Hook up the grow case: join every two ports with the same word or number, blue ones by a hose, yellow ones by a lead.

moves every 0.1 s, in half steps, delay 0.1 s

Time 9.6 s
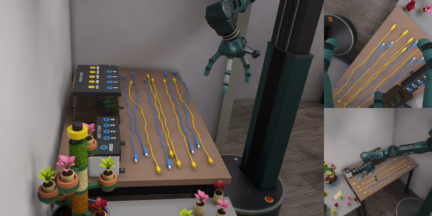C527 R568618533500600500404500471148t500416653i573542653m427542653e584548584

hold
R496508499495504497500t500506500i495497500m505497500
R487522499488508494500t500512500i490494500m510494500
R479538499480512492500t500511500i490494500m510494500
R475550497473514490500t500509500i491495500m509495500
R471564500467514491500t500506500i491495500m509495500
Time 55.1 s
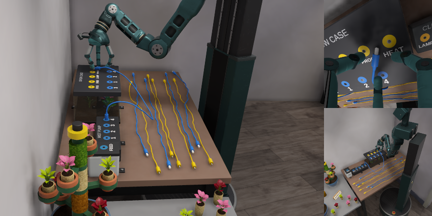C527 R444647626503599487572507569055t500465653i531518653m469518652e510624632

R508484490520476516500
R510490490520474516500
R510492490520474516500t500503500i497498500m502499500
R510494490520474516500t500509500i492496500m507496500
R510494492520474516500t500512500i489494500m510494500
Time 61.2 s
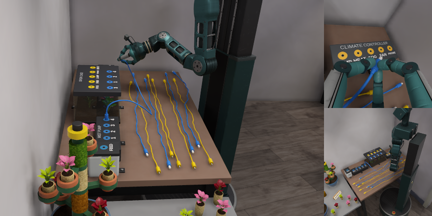C527 R465655671429552547556501583008t500486652i507504648m487507651e560632610

R492548530492534520500i497498498m511491493
R489546525494534520500m511491493
R488542521492536518500m511491493
R487538517492536518500m510491493
R489532513491534516500m510491493
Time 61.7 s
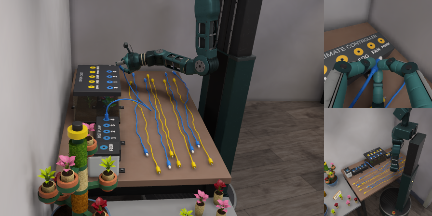C527 R463667680438545564577519561008t500486652i507504648m487507651e561632611

R492528510495528513500m510491493
R491520506496520509500m510491493
R495516503497512505500t499510495m510491493
R498506500m510490493
Rt499510495m510490494
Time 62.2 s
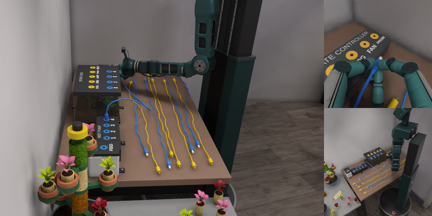C527 R461674682448543574586530542008t500486652i507504648m487507651e560633616

R500498500500500500500t499510495m510490494
Rt499510495m510490493
Rt499510495m510490493
Rt499510495m510490493
R496500499t499507497i501500501m507492496
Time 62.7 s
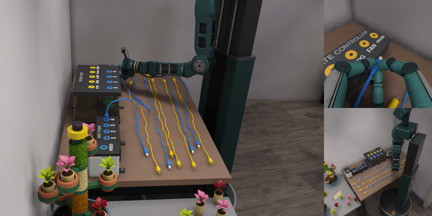C527 R461674682449543575586530542008t500486651i507504648m487508651e560633616

R492504500t499505498i503502502m504493497
R490508500t499504498i505502502m503495498
R492508500t500503498i505502502m502496498
R493508497t500503499i502501501m502497499
R493506497t500502499m502497499
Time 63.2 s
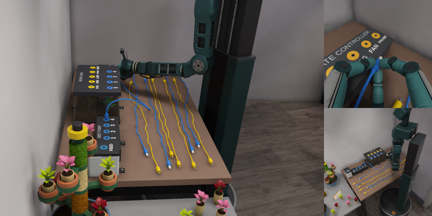C527 R459675682449543575586530542012t500485652i511506650m486508652e558633617

R494506499i501500500m502498499
R494506499i502501500m501498499
R494508499t500501500i502501501m501498500
Rm501498499
Ri499499500
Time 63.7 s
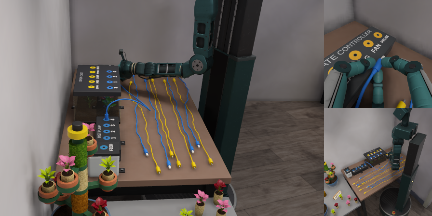C527 R458676682449542575586530542014t500486651i514508651m486508652e557633618

hold
Rm500499500
R502500502t500506497i488493494m507495496
R507494503t500516491i477487485m519488487
R511486502498500500500t500525484i468482474m530482476
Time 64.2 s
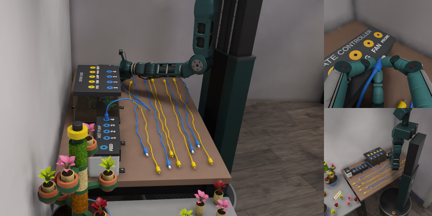C527 R458676682449542575586530542013t500486652i514508651m487507651e557633618

R510476500498498500500t500519489i473485480m523486484
R511468495496492501500t500516491i476486483m520489488
R513458493492488502500t500517491i476486482m520489487
R511448485486482503500t500517490i475486481m521488486
R507438478482476502500
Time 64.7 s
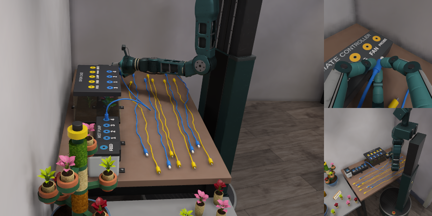C527 R460669681445544571583532545009t500488651i512507651m489506650e561633614

R505432468475472499500t500518489i474485479m522488485
R503428456472474496500t500519489i473484479m523488485
R498430447470478492500t500521487i470483475m526486481
R493434442469480489500t500523486i469482473m528485479
R490438439466482487500t500524485i468481471m529485478
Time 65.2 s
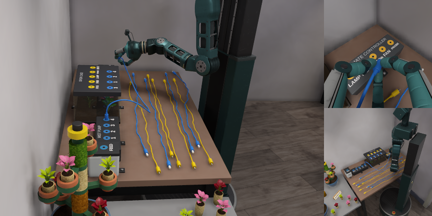C527 R461652671433558546573541554009t500488650i512507651m489506650e562632610

R489446435468484485500m529485478
R489454435469486482500m529485479
R489462435469488478500m529486479
R488470437470490476500m529486479
R488476439472490476500t501523485m529486479
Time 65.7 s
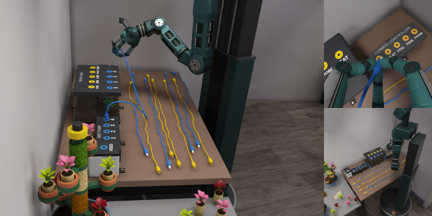C527 R459639654439577519573545552009t500488650i512507651m489506650e555633618

R487484443473488473500t501523485m529486479
R488488447473488473500t501523485m529486479
R487494452475488473500t501523485m529486479
R488498456477488470500t501523485m529487479
R491502459477488470500t501523485i468481470m529487479
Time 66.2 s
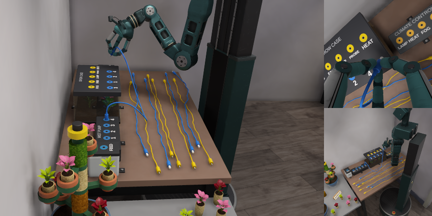C527 R457636639459591495578538550008t500488650i512507651m489506650e539633627

R492506465479488470500t501523485m529487479
R491510469481486469500t501523485m529487479
R490512474481486469500t501523485m529487479
R493516477483486469500t501523485m529488479
R493524479483486471500t501523486m529488480
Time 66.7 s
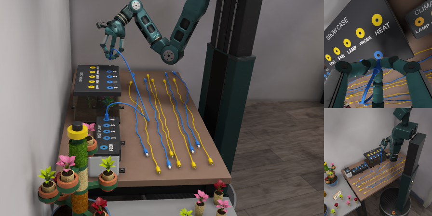C527 R455638629487596475581525553008t500488650i512507651m489506650e524629633

R494526483487488476500t501523486i467481470m529488480
R498524490491492486500t501523486m529488480
R499516496496496493500t501523486m529488480
Rt501523486i468481470m529488480
R500502500t501523486i468481470m529488480
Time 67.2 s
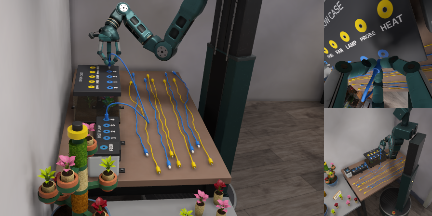C527 R455644625507593465579516559008t500488650i512507651m489506650e518626634

Rt501523486m529489481
Rt501522486i467481469m529489481
R500504500496500501500t501525484i464479463m531487477
R498512502490502502500t501526483i463478461m532487476
R499516504490502502500t501526483i464479464m532487476
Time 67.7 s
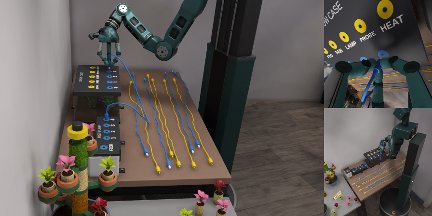C527 R455644625507593464579517559008t500488650i512507651m489506650e518626634

R502512502t501526483m532487476
R503508497t501525483m532487476
R503508495t501525483m532487476
R501510496t501525483m532487476
R502514498504500499500t501525484m532487477
